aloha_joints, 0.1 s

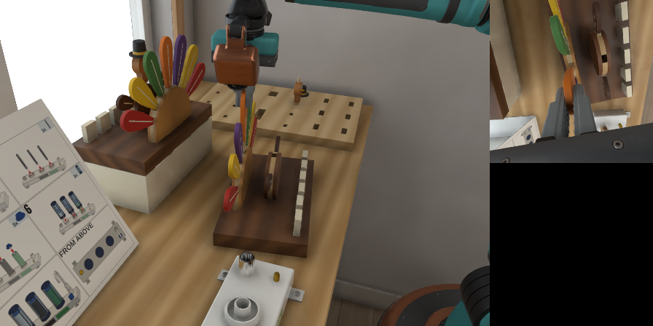R joints -12 0 86 0 94 -87, 639 126 231, -1 0 -100, -99 -16 1, 7. Base. Camera 395 855 554, 27 -82 -51, -95 -33 3
[-0.215, 0.002, 1.501, 0.000, 1.643, -1.518, 0.07, 0.000, 0.000, 0.000]

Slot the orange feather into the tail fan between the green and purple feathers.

[-0.215, 0.000, 1.516, 0.000, 1.628, -1.517, 0.00, 0.000, 0.000, 0.000]
